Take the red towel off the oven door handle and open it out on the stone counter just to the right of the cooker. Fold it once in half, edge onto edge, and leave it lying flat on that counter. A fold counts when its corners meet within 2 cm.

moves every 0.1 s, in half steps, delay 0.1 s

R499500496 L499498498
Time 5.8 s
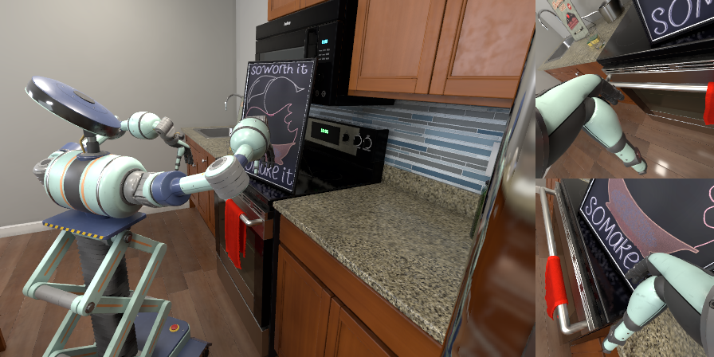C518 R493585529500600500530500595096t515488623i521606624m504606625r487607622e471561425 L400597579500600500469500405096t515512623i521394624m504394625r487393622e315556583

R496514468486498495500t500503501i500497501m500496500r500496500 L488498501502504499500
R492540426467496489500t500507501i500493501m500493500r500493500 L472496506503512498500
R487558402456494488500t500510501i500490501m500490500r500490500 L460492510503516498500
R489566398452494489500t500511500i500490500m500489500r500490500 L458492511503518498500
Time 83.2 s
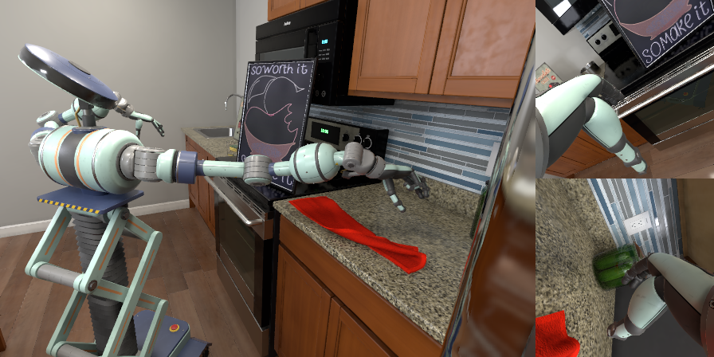C518 R604580443550577462584465540066t515507624i524587626m506589625r490540566e490572479 L356568596515598509417518447096t515512623i521394624m504394625r487393622e250552579

R494512492532518496500t500511500i500489500m500489500
R494512492531518495500t500508500i500496500m500489500
R494512495529520496500t500502500i500496500m500495500
R494512495529520496500t500502500i500496500m500496500
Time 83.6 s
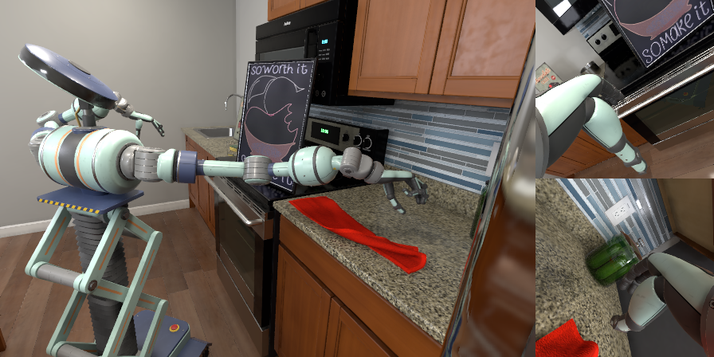C518 R603584442549583474587454518042t515519625i524577626m506575625r490540566e489572482 L356568596515598510417518447096t515512623i521394624m504394625r487393622e250552579

R495514494531518495500t500505499i500495499m500498499r500500499
R495514494531518495500t500500499i500498500m500499500r499500500e496496525
R497516492529520496500t500502500i500498500m500498500e496492525
R498516491529520496500t500499500i500501500m500500501r500500501
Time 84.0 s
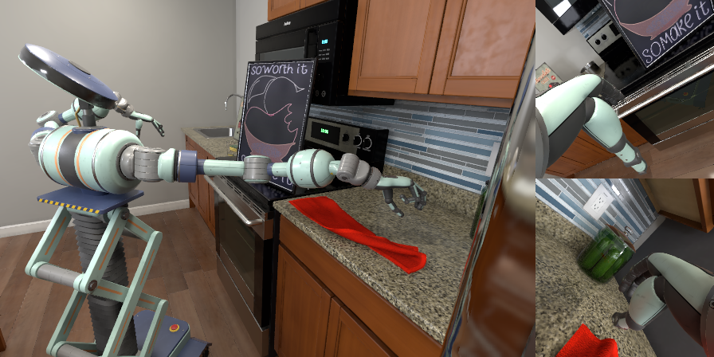C518 R603587442550586487586449494037t515521624i524573625m506573625r490540566e489571485 L356568596515598510417518448096t515512623i521394624m504394625r487393622e250552579

R502518493531520495500
R504522492531518495500t500499500i500501500
R504522492529518496500
R504522492529520496500
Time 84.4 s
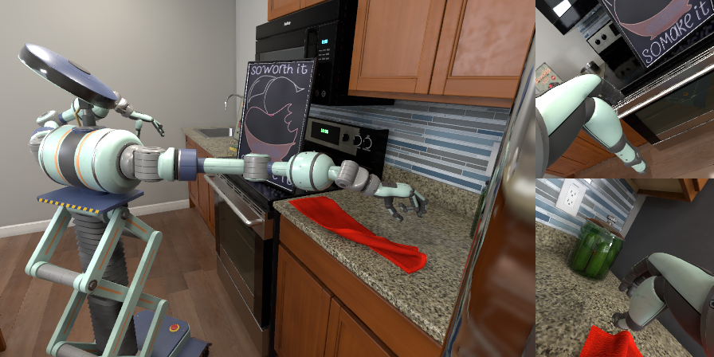C518 R604591441552585499581450469038t515521624i524573625m506573626r490540566e489570485 L356568596515598509417517447096t515512623i521394624m504394625r487393622e249552579

R504524492532520496500
R504524492531518495500
R504522492529518496500
R504522492529520496500
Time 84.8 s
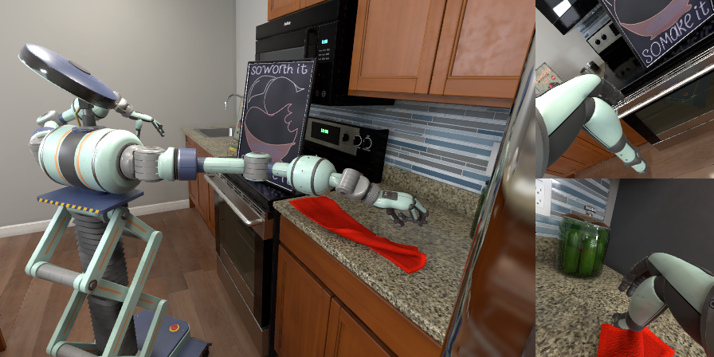C518 R605597440557582511573457447038t515521624i524573625m506573626r490540566e489569484 L356568596515598509417518447096t515512623i521394624m504394625r487393622e249552579

R504524492531520495500
R503524490531520495500
R501524492529518496500
R502524493530518497500
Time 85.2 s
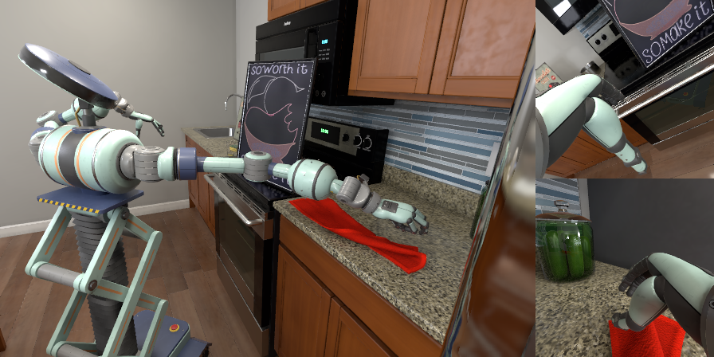C518 R607602439563575521562469428038t515521624i524573625m506573626r490540566e489569482 L356568596515598509417518447096t515512623i521394624m504394625r487393622e249552579

R502524493532520496500
R501522492529518496500
R499514496516510498500
R495504496504504499500
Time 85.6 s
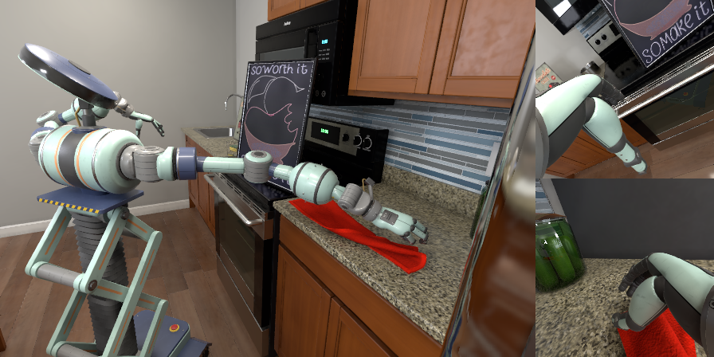C518 R609606438568568528550484415038t515521624i524573625m506573626r490540566e490568479 L356568596515598509417518447096t515512623i521394624m504394625r487393622e249552579

hold
hold
hold
hold
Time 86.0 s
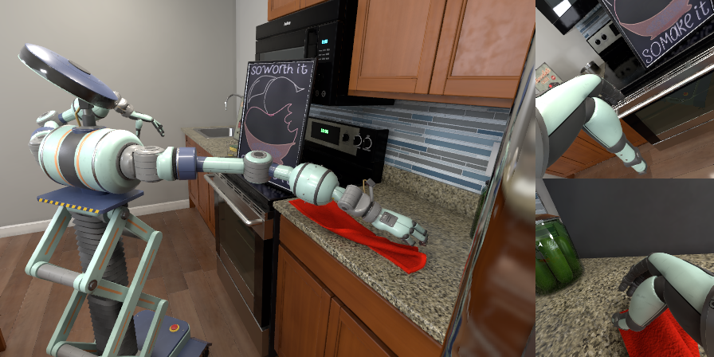C518 R608607439569567528550485415038t515521624i524573625m506573626r490540566e490568479 L356568596515598509417518447096t515512623i521394624m504394625r487393622e250552579

hold
R493500498
hold
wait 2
R495514494
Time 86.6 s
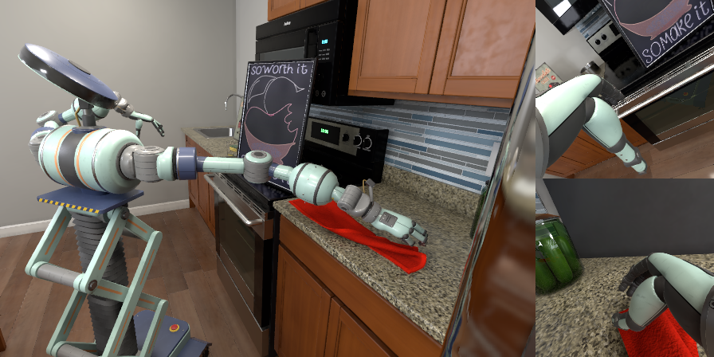C518 R608607439568567527550484415038t515521624i524573625m506573626r490540566e490568479 L356568596515598509417517447096t515512623i521394624m504394625r487393622e250552579

R496528491
R496532488
R497530490
R495518494
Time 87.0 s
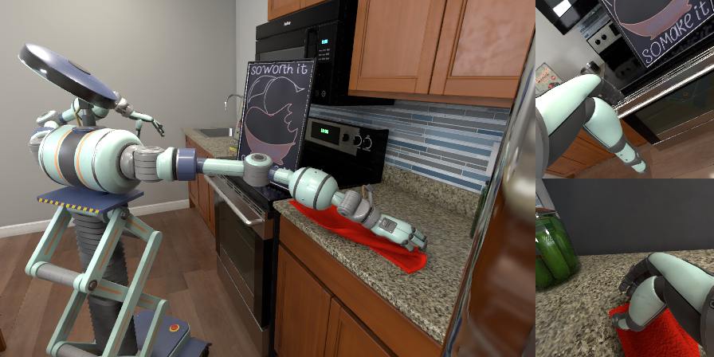C518 R608612437569567527550484415038t515521624i524573625m506573626r490540566e490572477 L356568596515598509417518447096t515512623i521394624m504394625r487393622e250552579

hold
hold
hold
hold
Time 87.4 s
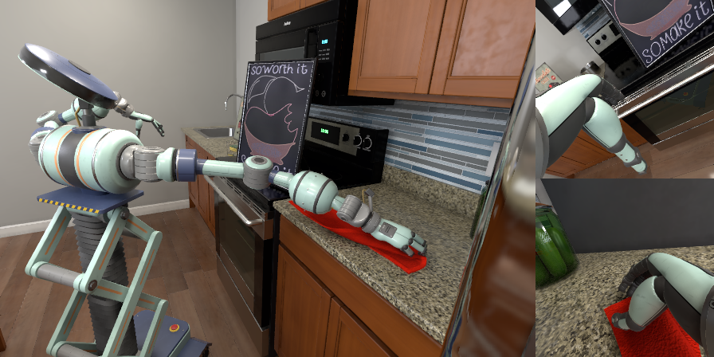C518 R608614437568567528550485415038t515521624i524573625m506573626r490540566e490572476 L356568596515598509417517447096t515512623i521394624m504394625r487393622e250552579

hold
R495502496
hold
R496502498
R496504498
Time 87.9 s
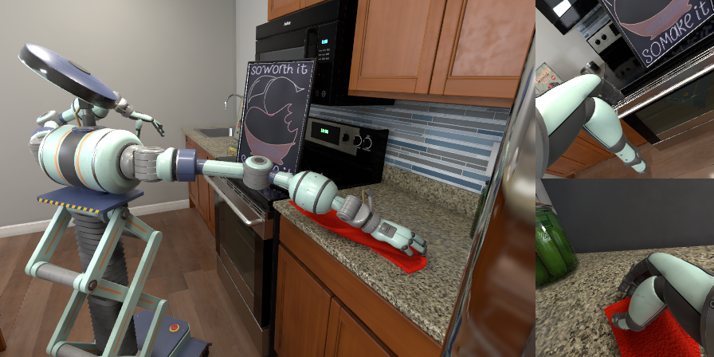C518 R608614437568568528550484415038t515521624i524573625m506573626r490540566e490572476 L356568596515598509417518447096t515512623i521394624m504394625r487393622e250552579

R495504496
R495504496
hold
R496502498t498500501
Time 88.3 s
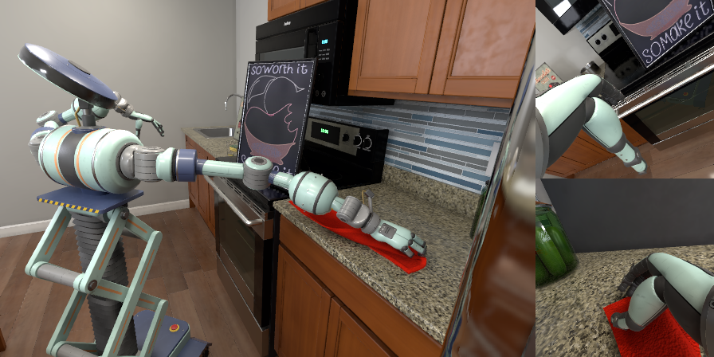C518 R608615437568567528550485415037t516521625i524573625m506573626r490540566e490573476 L356568596515598509417518447096t515512623i521394624m504394625r487393622e250552579

hold
R496504498m500500499r500500499
hold
Rt497499500m501500499
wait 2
R496494498t496499499m500500501
R495490496r500500501
R489494498t497499499
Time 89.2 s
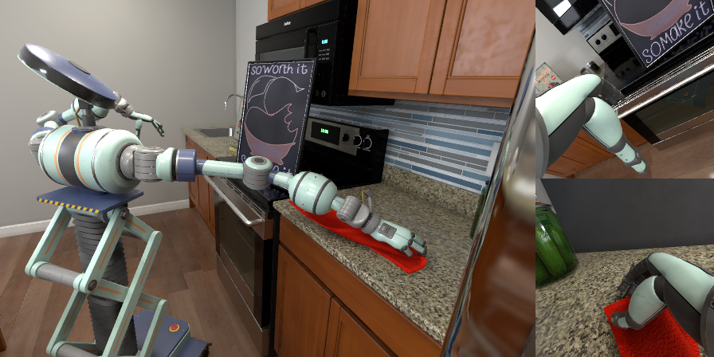C518 R608614436568568528550485414038t514521625i524573625m507573625r490540566e490572477 L356568596515598509417518447096t515512623i521394624m504394625r487393622e250552579

R481498501t501500500
R484504502
R493508498t502500500
R498508497
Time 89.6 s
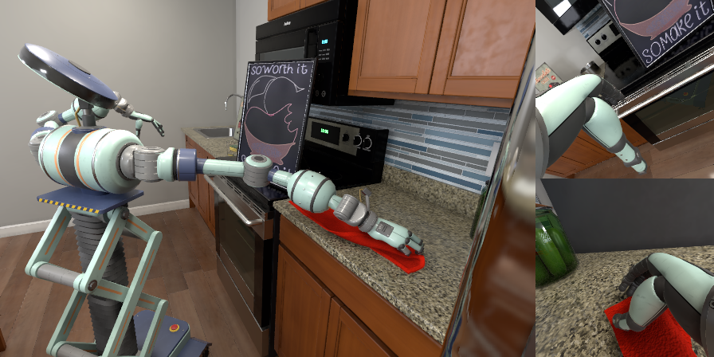C518 R606614437569567527550485415038t514521624i524573625m507573626r490540566e489573480 L356568596515598509417518447096t515512623i521394624m504394625r487393622e250552579

hold
hold
hold
hold
R496502498t499500501
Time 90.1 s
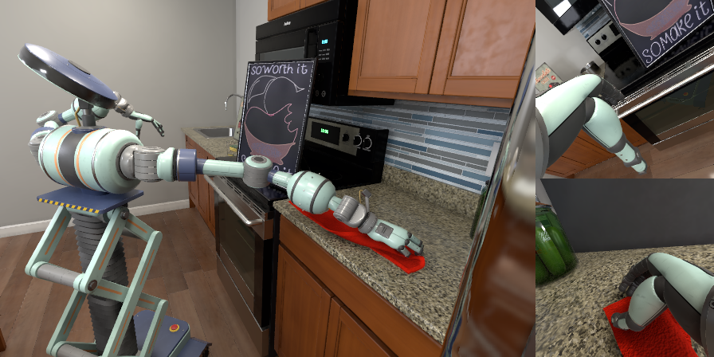C518 R606615437568568528550485415038t516521624i524573625m507573626r490540566e489573480 L356568596515598509417518447096t515512623i521394624m504394625r487393622e250552579

R496504498
hold
Rt498499500
R499504498
Rt497499500
Rr500500499
R497506500t497499500
Rt497498500
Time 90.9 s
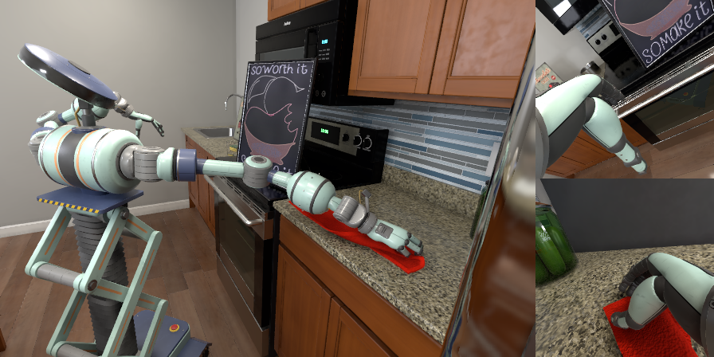C518 R606615437569567528550485414037t517522625i524573625m507573626r490540566e489573480 L356568596515598509417518447096t515512623i521394624m504394625r487393622e250552579

Rt496498500
R499504498m499500500
Rr500500501
Rt495497499
hold
R498506497499500498500t498503500i500497500m500496500
Ri500495500m500495500
Ri500495500m500494500
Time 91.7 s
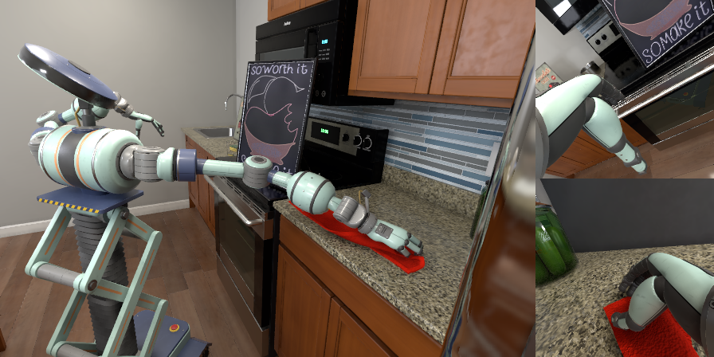C518 R606615437569567527549484415035t517522624i524572625m506572626r490540566e489573480 L356568596515598509417518447096t515512623i521394624m504394625r487393622e250552579

R499504498t498504500i500495500m500494500
Rt498504500i500495500m500494500
R499506498497500500500t498504500i500495500m500494500
R497506500496500498500t498504500i500495500m500494500
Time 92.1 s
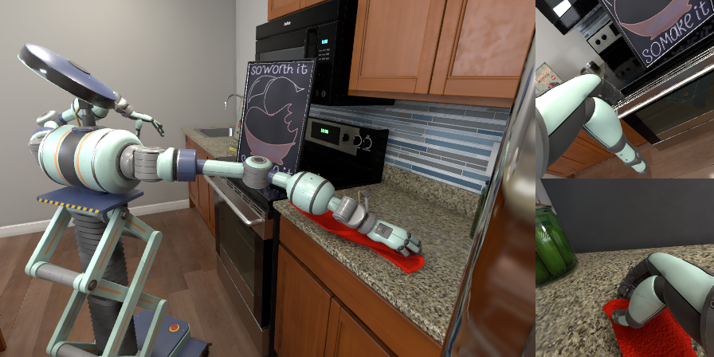C518 R606615437569567527549484415024t517527625i524565625m506565626r490540566e489574480 L356568596515598509417518447096t515512623i521394624m504394625r487393622e250552579

R497506500495500496500t498505500i500495500m500494499
R499506498495500496500i500495500m500493499
R499506498495500496500t498505500i500495500m500494500
R497504500495500496500t498505500i500495500m500494500
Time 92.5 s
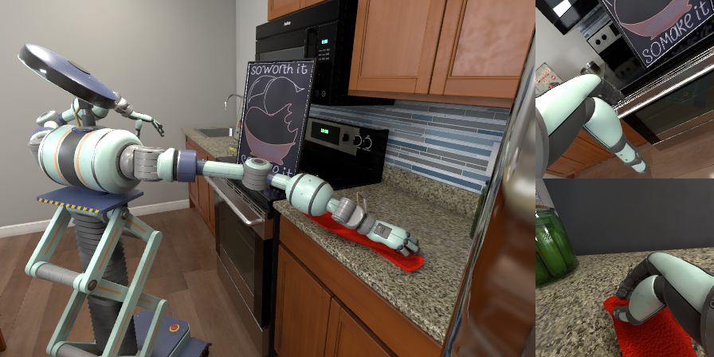C518 R606615437571566524549479415012t517532625i524559626m507559625r490540566e489576482 L356568596515598509417518447096t515512623i521394624m504394625r487393622e250552579

R497506500496500498500t498505500i500494500m499494500
R499506498497500500500t499505500i500494500m499493499
Rt499505499i500494499m499493499
Rt499507499i500493498m500492498
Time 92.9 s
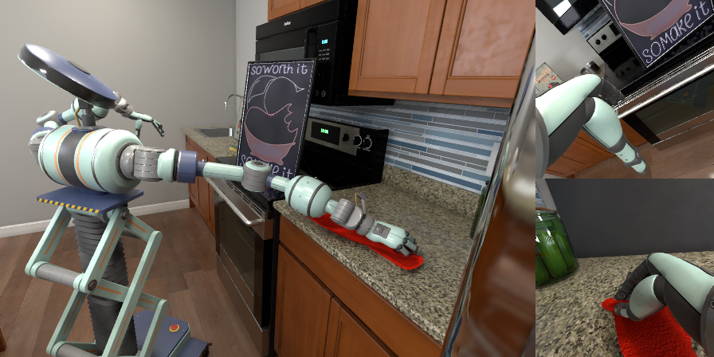C518 R605615437572566522548475416004t516536625i524553626m507556627r490540566e489578483 L356568596515598509417518447096t515512623i521394624m504394625r487393622e250552579

Rm500497498
Rt500510497i498494498m499493497r500500499
Rt501524490i495488495m498486493r500500497
R500506500500500500500t504536482i493482492m497480489
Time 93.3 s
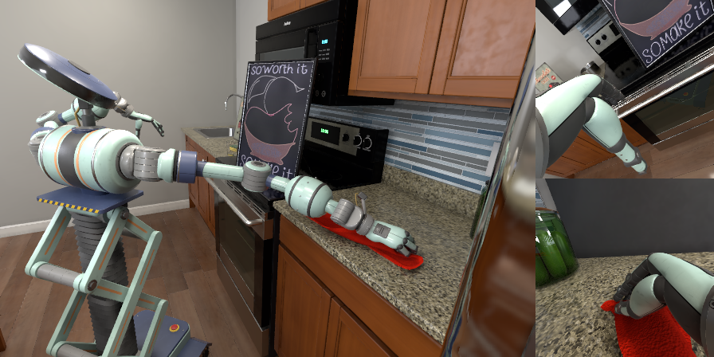C518 R605615437572566522548475416000t516537625i525551626m507554626r490540565e489578483 L356568596515598509417518447096t515512623i521394624m504394625r487393622e250552579

Rt504538480i493480491m497480488r500500497
Rr500500497
Ri493482491r500500497
Rt505538480r500500497
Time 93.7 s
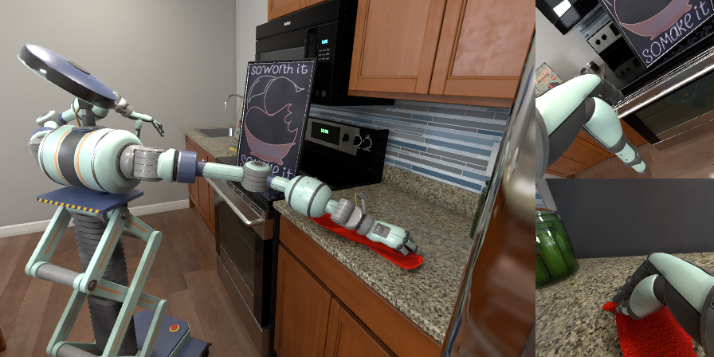C518 R606615437572566522548475416000t514538625i525549625m507553626r490540561e489578483 L356568596515598509417518447096t515512623i521394624m504394625r487393622e250552579

R499498498m498480488r500500497
R497490500
R496480501503500500500r500501497
R492468503506500501500t505531486i495487494m499483491
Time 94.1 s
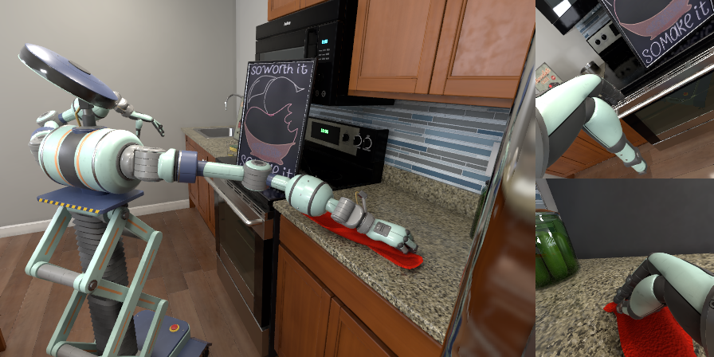C518 R606612437572566522548476416000t514539625i524548625m506553626r490541558e489576484 L356568596515598510417517447096t515512623i521394624m504394625r487393622e250552579

R489458506508500501500t504523491i496491496m500487494r500501498
R489454506511498502500t503519493i497492497m500489495r500501498
R490450503511498502500r500501499
R490446500513500500500r500502499
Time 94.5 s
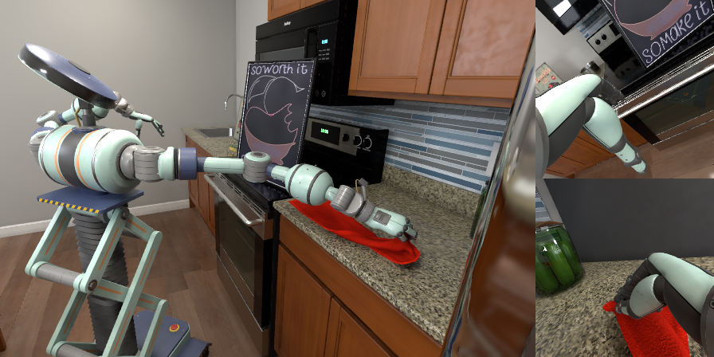C518 R604602439571565528549482415000t515538625i524549625m508553626r490542555e489568487 L356568596515598509417517447096t515512623i521394624m504394625r487393622e250552579

R491442502514498499500r500501500
R492440499513498498500
R494440495513500498500
R497442492513500498500
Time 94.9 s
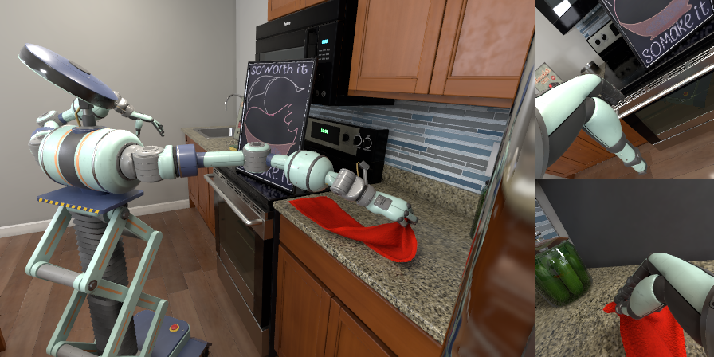C518 R603589440571561534549491414000t515538625i524549625m507553626r490543555e488560487 L356568596515598509417517447096t515512623i521394624m504394625r487393622e250552579

R498442491512498496500
R497440490512498496500e498468497
R497440490512500496500e496468498
R496438491512500496500
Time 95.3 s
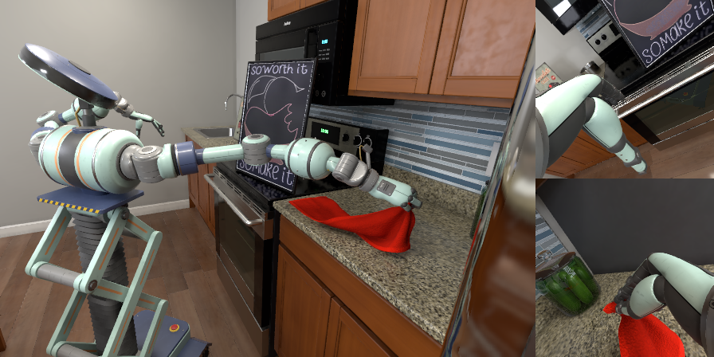C518 R603575438573556540550498413000t515538625i524549625m507553626r490543555e488553484 L356568596515598509417517447096t515512623i521394624m504394625r487393622e250552579

R498454494509500498500
R499478496
hold
hold
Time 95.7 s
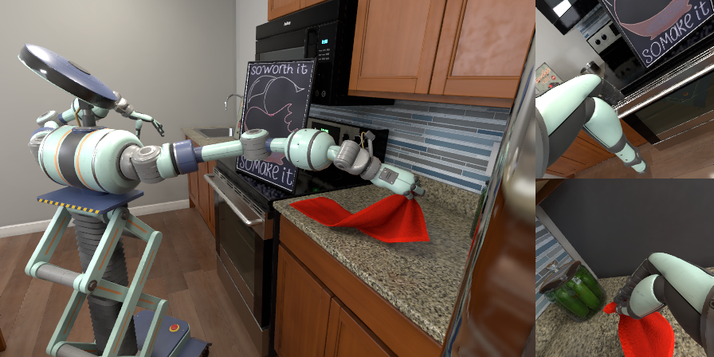C518 R602569438573554542550501413000t515538625i523549625m507553626r490543555e488550483 L356568596515598509417518447096t515512623i521394624m504394625r487393622e250552579

hold
hold
hold
hold
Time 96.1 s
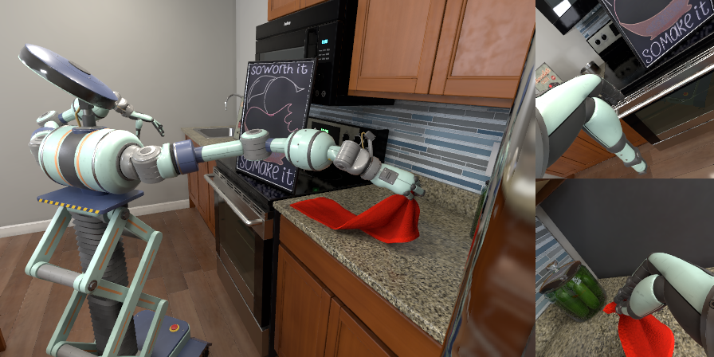C518 R602569438573553542550500413000t515538625i523549625m507553626r490543555e488550483 L356568596515598509417518447096t515512623i521394624m504394625r487393622e250552579

R500498497
hold
hold
hold
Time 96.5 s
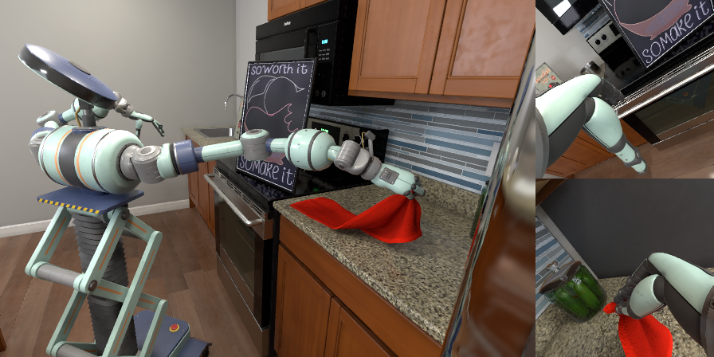C518 R603569438573554542550500413000t515538625i523549625m507553626r490543555e488550482 L356568596515598509417517447096t515512623i521394624m504394625r487393622e250552579

hold
hold
hold
hold
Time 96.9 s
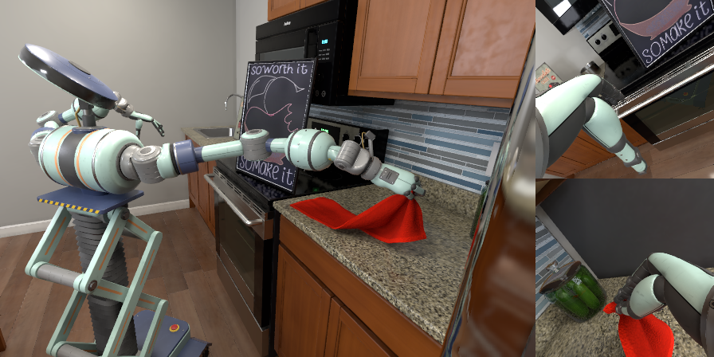C518 R603569438573553542550500413000t515538625i523549625m507553626r490543555e488550482 L356568596515598509417517447096t515512623i521394624m504394625r487393622e250552579

hold
hold
hold
hold
